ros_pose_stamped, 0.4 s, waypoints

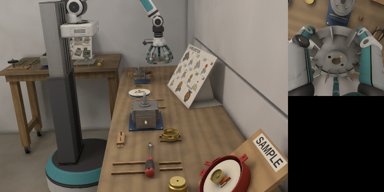R 593 -38 993, 1 1 -100, 63 78 1, 158, tips 0 -90 144, 84 -26 147, 53 73 146, -54 74 145, -86 -27 146. Base. Camera 490 -2037 1446, -1 94 -34, 100 -1 -4
pose: {position: {x: 0.5929, y: -0.0379, z: 0.9933}, orientation: {x: 0.333, y: 0.943, z: 0.006, w: 0.001}}
gripper: {position: 0.1581}
thumb: {thumb_x: 0.0000, thumb_y: -0.0899, thumb_z: 0.1443}
index: {index_x: 0.0835, index_y: -0.0264, index_z: 0.1466}
middle: {middle_x: 0.0528, middle_y: 0.0734, middle_z: 0.1458}
ring: {ring_x: -0.0540, ring_y: 0.0742, ring_z: 0.1452}
little: {little_x: -0.0858, little_y: -0.0266, little_z: 0.1460}
base: {forward: 0.0000, left: 0.0000, turn_left: 0.000}

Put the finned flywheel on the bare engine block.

pose: {position: {x: 0.5157, y: -0.1735, z: 1.0273}, orientation: {x: 0.127, y: 0.992, z: 0.001, w: 0.000}}
gripper: {position: 0.1504}
thumb: {thumb_x: 0.0000, thumb_y: -0.0687, thumb_z: 0.1499}
index: {index_x: 0.0405, index_y: -0.0104, index_z: 0.1506}
middle: {middle_x: 0.0279, middle_y: 0.0404, middle_z: 0.1518}
ring: {ring_x: -0.0263, ring_y: 0.0389, ring_z: 0.1523}
little: {little_x: -0.0448, little_y: -0.0130, little_z: 0.1519}
